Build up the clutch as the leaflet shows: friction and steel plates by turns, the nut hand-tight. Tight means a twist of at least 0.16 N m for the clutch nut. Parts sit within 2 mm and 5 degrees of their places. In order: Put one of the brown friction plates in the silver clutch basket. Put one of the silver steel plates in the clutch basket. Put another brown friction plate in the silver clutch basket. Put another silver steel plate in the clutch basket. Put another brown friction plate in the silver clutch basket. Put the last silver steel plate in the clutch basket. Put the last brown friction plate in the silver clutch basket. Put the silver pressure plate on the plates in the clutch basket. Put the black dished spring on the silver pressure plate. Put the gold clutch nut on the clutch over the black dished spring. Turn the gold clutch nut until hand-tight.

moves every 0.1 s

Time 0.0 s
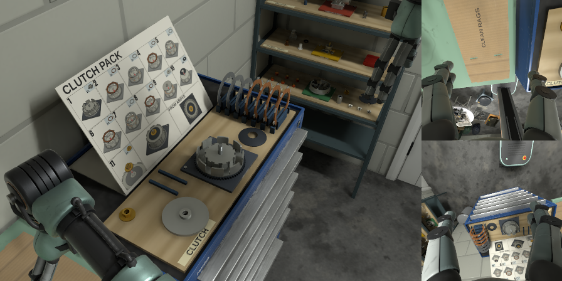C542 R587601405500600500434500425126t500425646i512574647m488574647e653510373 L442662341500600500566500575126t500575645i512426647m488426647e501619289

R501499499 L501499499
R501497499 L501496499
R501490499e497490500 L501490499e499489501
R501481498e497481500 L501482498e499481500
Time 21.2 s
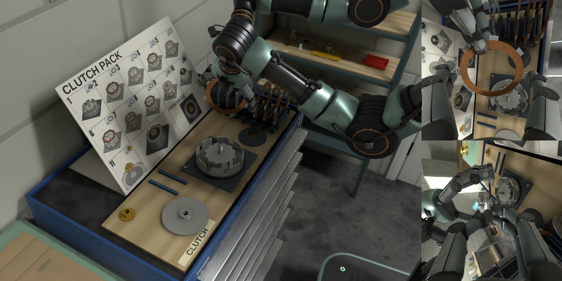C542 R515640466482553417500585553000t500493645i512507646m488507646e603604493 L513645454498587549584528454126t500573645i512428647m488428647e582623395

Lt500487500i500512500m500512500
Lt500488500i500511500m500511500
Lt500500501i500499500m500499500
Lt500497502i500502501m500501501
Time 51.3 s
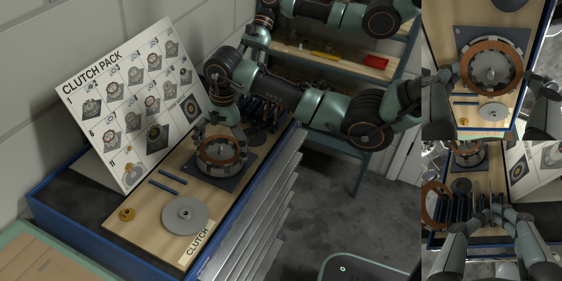C542 R526662502464571439414500551000t500491646i512507647m488508647e620617504 L509671432500600500585500448114t500567646i512439647m488434646e580621397

Rt500516491i500487493m500489494 Lt500502500i500498500m500498500
Rt500522488i500484492m500485492 Lt500503500i500496500m500497500
Lt500504500i500495500m500497500
Rt500520489i500484492 Li500493500
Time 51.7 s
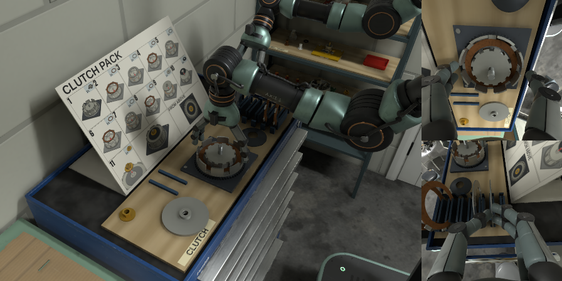C542 R526662502464571439414500551000t500493645i512506646m488507646e620617504 L509671432500600500585500448123t500572646i512434647m488430646e580621397

Rt500519489 Lt500501500
Lt500499500m500500501
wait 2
L501498499
L501495499
L501485500
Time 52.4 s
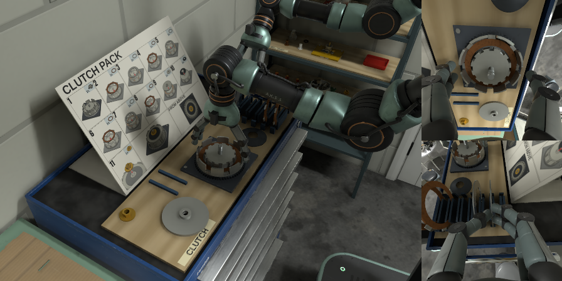C542 R526662502464571439414500551000t500493645i512506646m488507646e620617504 L509670432500600500585500448124t500571646i512430647m488430647e580621397

R502498499 L501476500501500501500
R502492499 L501474499503500501500
R501485498499499501500 L502476498505500500500
R498479494496499503500 L501478498508500500500
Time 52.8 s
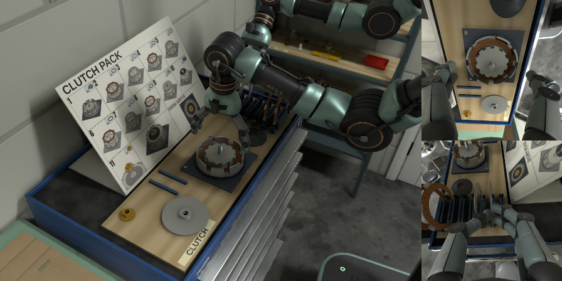C542 R526660502464570439414500551000t500493645i512506646m488507646e620617504 L509661432499600504585503448124t500571646i512430647m488430647e580621397

R495478489493500505500 L501480498511501500500t500499500
R491475482488500507500 L501481498512501500500t500495501i500503501m500503501
R488473476484500509500 L501481498512501500500t500498500i500502500m500502500
R486473474483500509500 L501481498512500500500t500496501i500503501m500503501
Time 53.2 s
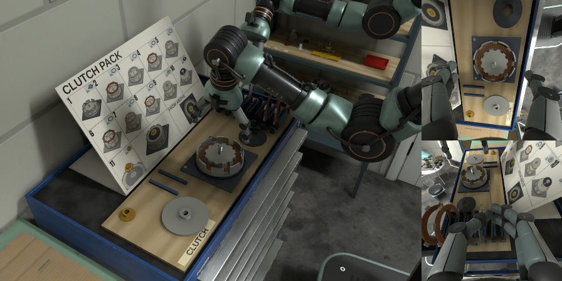C542 R523651496459560431414500551000t500493645i512506646m488507646e620617503 L509654432499599517585510448120t500568646i512431647m488431647e578622390

R487475474483501508500 L501481498512500500500t500493502i500505501m500506501
R490479477485502503500 L502480500512501500500t500500501i500499500m500500499
R495486480487504496500 L502481503512501500500t500498500i500502500m500502500
R498491482490506487500 L503481506513500500500t500505498i500498499m500497499
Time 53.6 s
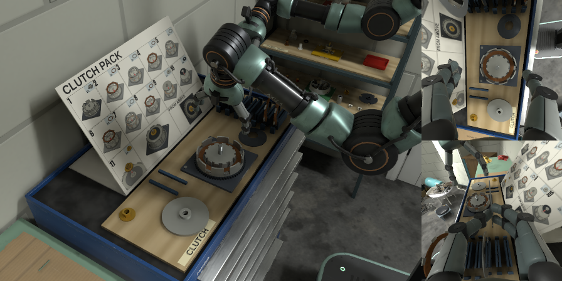C542 R517641485454539420415508553000t500493645i512506646m488507646e618617501 L509645433499593536584520450115t500565647i512434648m488434647e577623383

R501495484492507480500 L504481508512500500500
R501496485493508475500 L505483509511501500500
R501496485493508473500 L504485510510501500500
R500497485493508473500 L505490511508500500500
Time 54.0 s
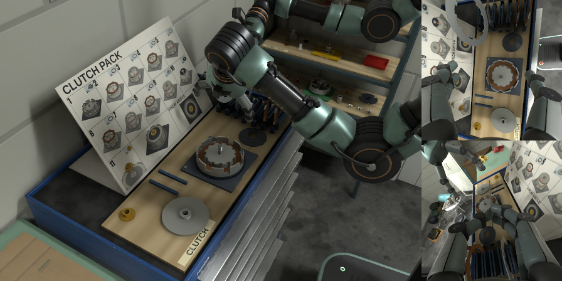C542 R517640479459545421430540559000t500493645i512506646m488507646e616616496 L510638437500587550584527453119t500569646i512433647m488433647e576623379

R499497485493508472500 L505493512505500500500
R499497485493508472500 L505497513
R500497486494508473500 L504498512
R500498486494508472500 L505499512
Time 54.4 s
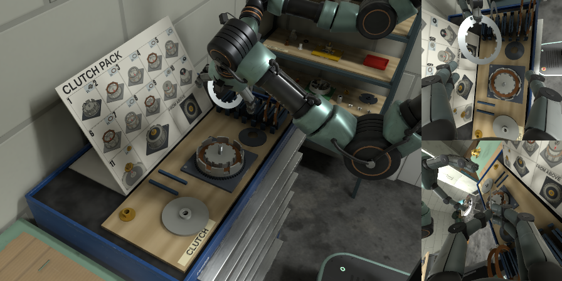C542 R516640473469551420459569560000t500493645i512506646m488507646e610612494 L511637442500584554584529454120t500569645i512433647m488433647e577623382

R499498486493508473500 L505499512
R500499486494507475500 L505499511
R501499488495506479500 L504499510
R501499491496505485500 L503498507
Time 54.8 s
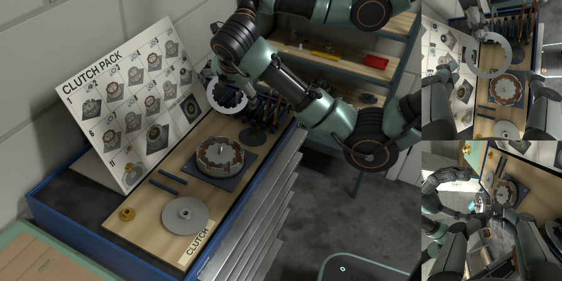C542 R516640467480553418492583556000t500493645i512506646m488507646e605606493 L513637446500584554584529454120t500569645i512433647m488433647e579623387

R501499495498503492500 L503498504501500500500
R502499497499501496500
R502498499
hold
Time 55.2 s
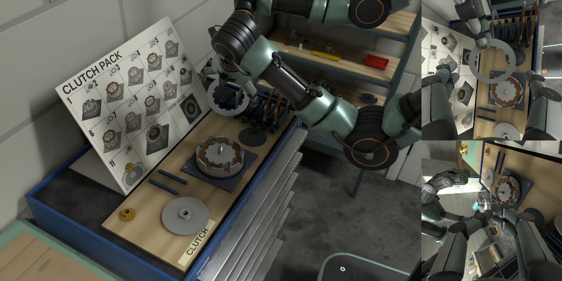C542 R516640466482553417501584554000t500493645i512506646m488507646e603604492 L513637448500584554584530455120t500569645i512433647m488433647e579623387

L501499500
hold
hold
R502499501
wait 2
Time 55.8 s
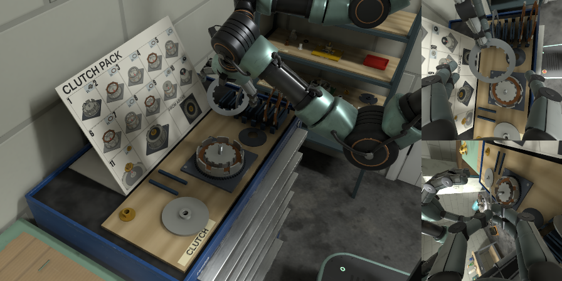C542 R516640466482553417501584554000t500493645i512506646m488507646e603604493 L513637448500584554584530455120t500569645i512433647m488433647e579623387

hold
L502503502500498499500
L502507505500495497500
L502514509500490494500
L502517512500486493500
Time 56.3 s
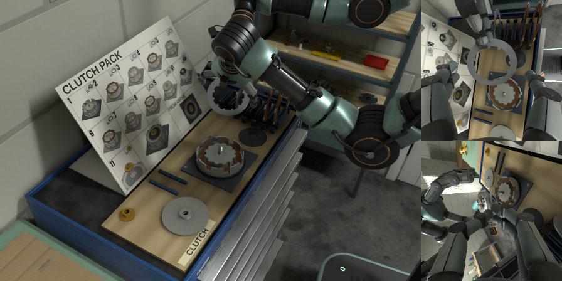C542 R516640466482553417501584554000t500493645i512506646m488507646e603604493 L513640449500584554588526461120t500569645i512433647m488433647e580624389

L503518513499486493500
L502513510499490495500
L502507505500494497500
L501503501
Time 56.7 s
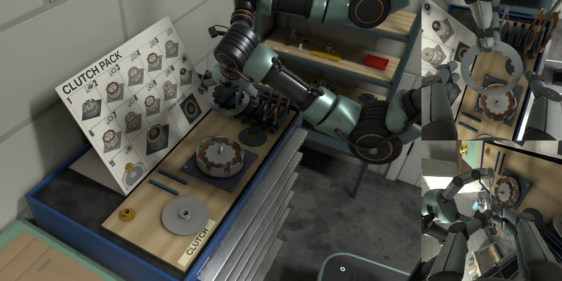C542 R516640466482553417501584554000t500493645i512506646m488507646e603604493 L514646454498585553595518475120t500569645i512433647m488433647e583624392

hold
L501499499500500500500
Lt500494500i500503500m500504500
Lt500486500i500511500m500511500
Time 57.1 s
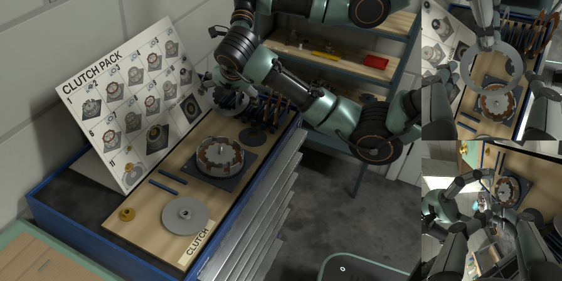C542 R516640466482553417501584554000t500493645i512506646m488507646e603604493 L514646454498584554595518475117t500568646i512433647m488434647e583624392

Lm500511500
Lt500492500i500510500m500510500
Lt500502501i500499500m500500501
Lt500496502i500502501m500503501
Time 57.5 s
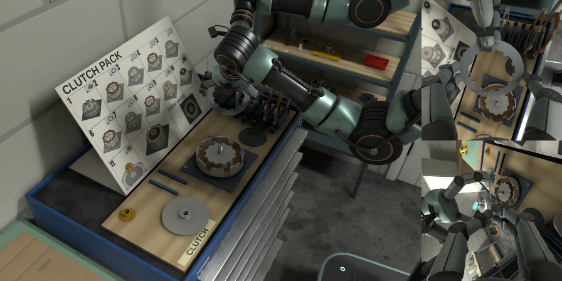C542 R516640466482553417501584554000t500493645i512506646m488507646e603604493 L514646454498584553595518475104t500562645i512440647m488441647e583624392

Lt500491503i500505502m500506502
hold
Lt500489501i500509501m500510501
hold
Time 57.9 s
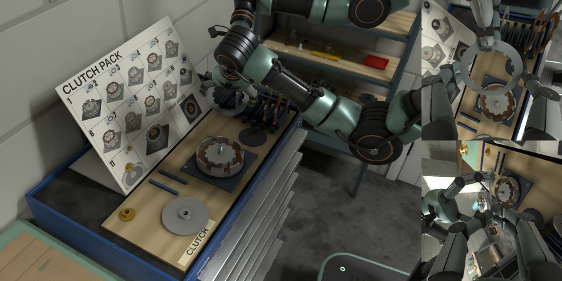C542 R516640466482553417501584554000t500493645i512506646m488507646e603604493 L514646454498584553595518475103t500560647i512440648m488441647e583624392

hold
Rt500514493i500488494m500488495 Lm500508501
Rt500505498i500496498m500496498
Rt500499500i500501500m500501500
Rt500498500i500502500m500502500
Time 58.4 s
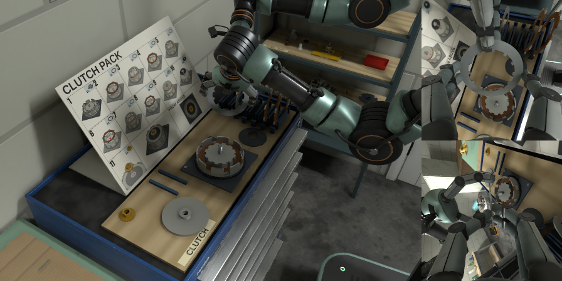C542 R516640466482553417501584554000t500492645i512508647m488509646e603604493 L514646454498585553595518475102t500561646i512441647m488442647e583624392

Rt500497500i500503500m500503500
Rt500496500i500504500m500504500
Rt500495500i500505500m500505500
Rm500503500
hold
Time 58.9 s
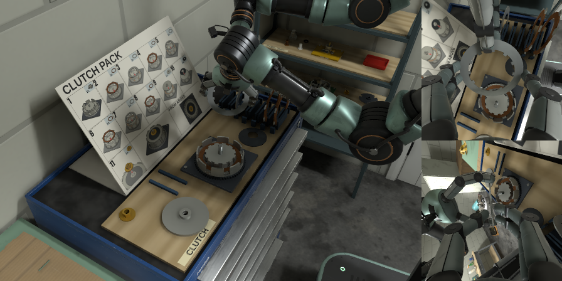C542 R516640466482553417501584554010t500486645i512513647m488513646e603604493 L514646454498584553595518475102t500561646i512441647m488442647e583624392

hold
Rt500499500
R503498501
R504496504
R508492513
R513489522501499502500
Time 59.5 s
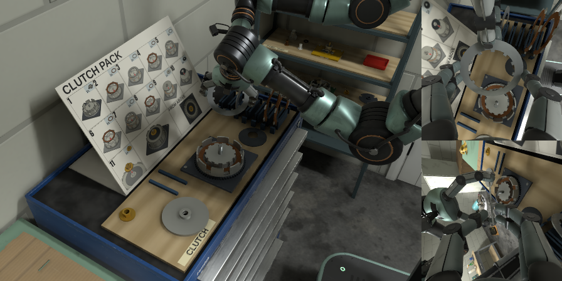C542 R517639468482553417501584554011t500485645i512514647m488513646e604605494 L514646453498584554595518475102t500561646i512441647m488442647e583624392

R522493524503496506500 L501499499499500500500
R529500520506493511500 L501501497497501500500
R535505518510489517500 L500505491492504501500
R538507518513486522500 L498510483487506501500
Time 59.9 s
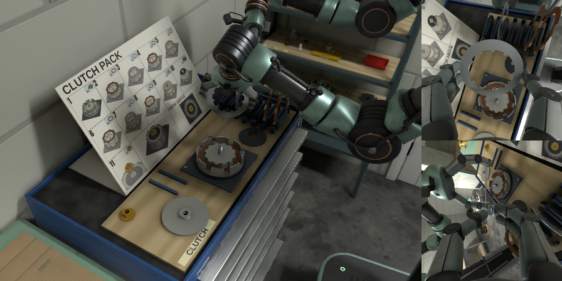C542 R527638478481558421483578561011t500485645i512514647m488513646e613614496 L513647452499587549595517472102t500561646i512441647m488442647e583624393

R540508518514484524500 L495515476482507501500
R540509519515483525500 L494519472479509501500
R539508519515483525500 L494520471478510502500
R539509519515482526500 L494520471478509502500
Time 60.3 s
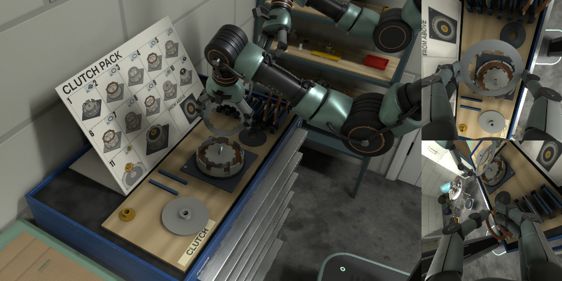C542 R543642486476567429445550566011t500485645i512514647m488513646e628624497 L510655441502597523590508457102t500561646i512441647m488442647e579621395

R535512515515482526500 L495520475481508501500
R528517511515483525500 L497519481485506501500
R517524507513486522500 L498519489490504501500
R508527503510488517500 L500519495495502501500
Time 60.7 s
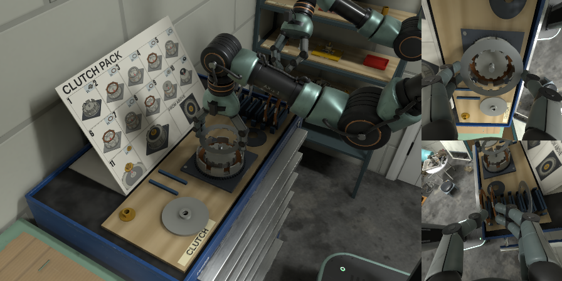C542 R555649491467571437419512557011t500485645i512514647m488513646e644631498 L509664432502600501585499448102t500561646i512441647m488442647e578620398

R503522501506492511500 L500515498
R501513499503496506500 L501510498
L500504499
hold
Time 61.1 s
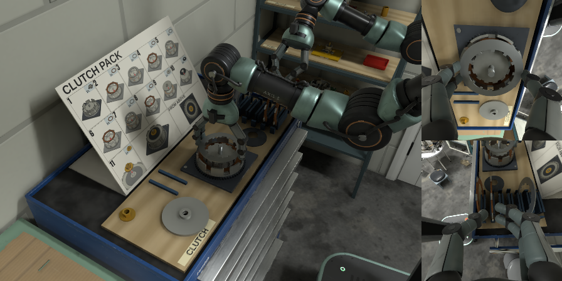C542 R555656492464571439414500551011t500485645i512514647m488513646e648632496 L508669432502600500585498448102t500561646i512441647m488442647e579620397

hold
hold
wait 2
R500499499
hold
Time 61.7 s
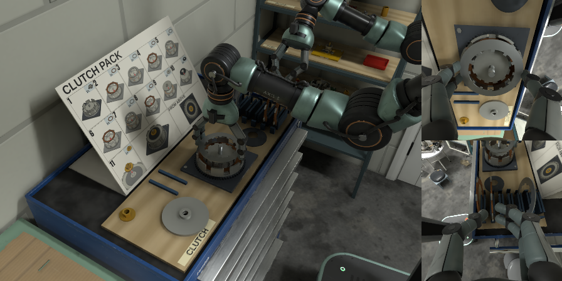C542 R555656491464571439414500551011t500485645i512514647m488513646e648632496 L508669432501600500585499448102t500561646i512441647m488442647e579620397

hold
hold
R500501497 L502500500
R498504495 L501501500
R496508491 L501502499
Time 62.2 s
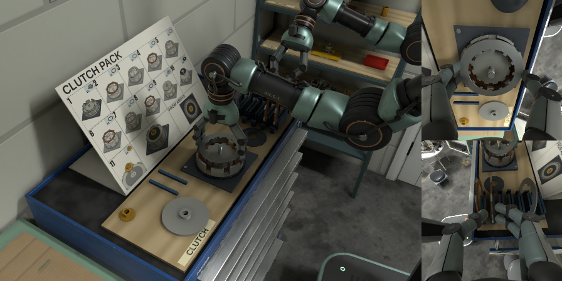C542 R554657490464571439414500551011t500485645i512514647m488513646e647632495 L508670432501600500585499448102t500561646i512441647m488442647e579620397

R495510489 L500502499
R496509489
R498507492501500500500t500504500i500496500m500497500 Lt500492501i500506501m500506501
R499502496t500505500i500495500m500496500 Lt500497500i500502500m500502500
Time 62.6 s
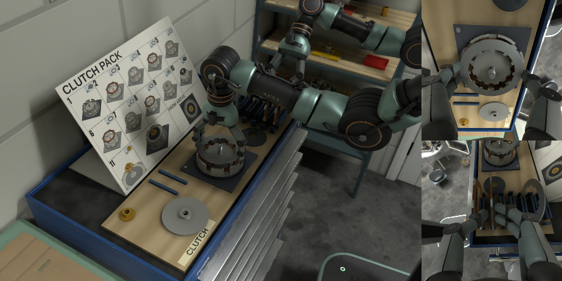C542 R552661487464571439414500551008t500487645i512512647m488512646e646632491 L508671432501600500585499448103t500561646i512441647m488441647e579620397

Ri500495500 Lt500501500i500499500m500499500
R501499500t500505500i500495500m500496500 Lt500502500i500498500m500498500
Rt500505500i500495500m500496500 Lt500503500i500497500m500497500
Rt500502500i500498500m500496500 Lt500503500i500496500m500496500
